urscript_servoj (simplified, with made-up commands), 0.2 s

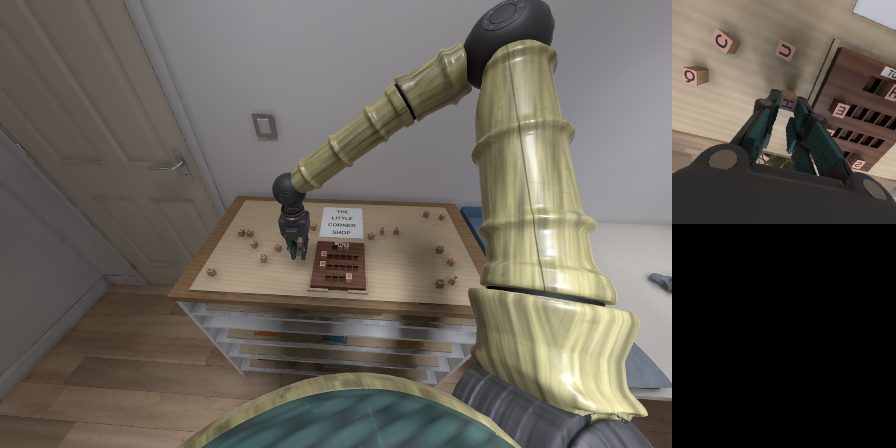R joints 131 28 39 119 -66 -51 -89, 628 -105 77, 0 0 -100, -42 -91 0, 19. Torso joints 623. Head -22 41. Camera 129 -32 620, 70 -28 -66, -37 -93 0
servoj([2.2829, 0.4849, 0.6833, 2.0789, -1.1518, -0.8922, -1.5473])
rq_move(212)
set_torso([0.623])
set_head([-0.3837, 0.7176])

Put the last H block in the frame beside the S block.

servoj([2.3609, 0.5001, 0.6525, 2.1256, -1.1050, -0.8979, -1.3173])
rq_move(255)
set_head([-0.3807, 0.7175])
